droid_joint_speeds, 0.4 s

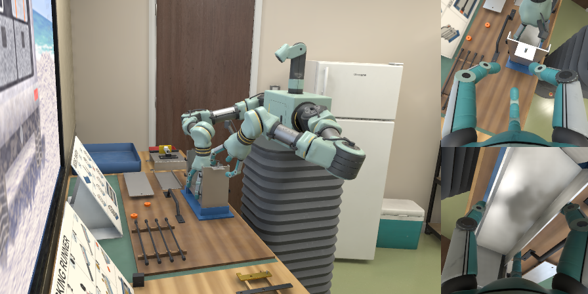R joints 76 14 -88 105 117 -113 128, 409 4 72, -5 0 -100, 100 0 -5, 133, tips 0 -61 154, 66 47 144, -67 47 144. L joints 60 73 -47 129 127 -79 124, 403 219 240, 22 -62 -75, -69 -64 33, 56, tips 0 36 146, 31 -18 146, -31 -18 147. Torso joints 414. Base. Camera 831 1426 611, -31 -92 -23, -95 31 4

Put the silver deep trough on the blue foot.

[-0.01, 0.00, 0.00, 0.01, -0.01, 0.00, 0.00, 0.00, 0.000, -0.056, -0.008, 0.033, 0.027, -0.017, -0.034, 0.026, -0.019, 0.00, 0.00, 0.00, 0.00, 0.00, 0.00, 0.00, 0.60, 0.000, 0.000, 0.000, 0.000, 0.000, 0.000, 0.000, 0.000, 0.000, 0.000, 0.000, 0.000, 0.000]
